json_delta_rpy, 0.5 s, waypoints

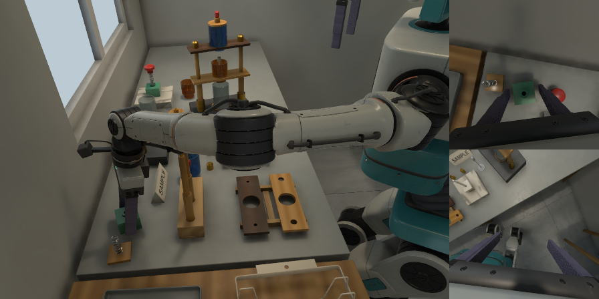R 306 -211 288, 0 0 -100, 0 -100 0, 128. L 561 503 27, 12 17 -98, 83 -56 0, 78. Base. Camera 37 827 636, 46 -66 -60, -84 -55 -4

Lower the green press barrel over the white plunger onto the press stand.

{"right": {"position": {"x": -0.1, "y": -0.1, "z": 0.0}}, "left": {"position": {"x": -0.4, "y": 0.2, "z": -4.6}, "rotation": {"roll": 0.0, "pitch": -0.1, "yaw": -0.5}, "grip": 0.36}, "base": {"forward": -0.3, "left": 0.0, "turn_left": 0.0}}
